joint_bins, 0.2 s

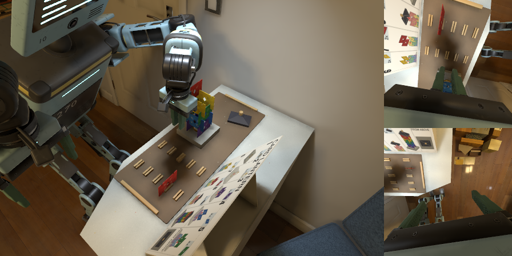R joints 158 60 -89 105 -62 116 -129, 422 -329 342, 0 0 -100, 0 -100 0, 110. L joints 136 17 -89 88 104 -96 -32, 515 39 201, -1 0 -100, -97 24 1, 17. Torso joints 339. Base. Camera 782 -451 757, -28 64 -72, 90 43 3

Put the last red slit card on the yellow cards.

127 128 128 129 128 127 128 255 117 106 123 110 118 137 130 40 129 128 128 128
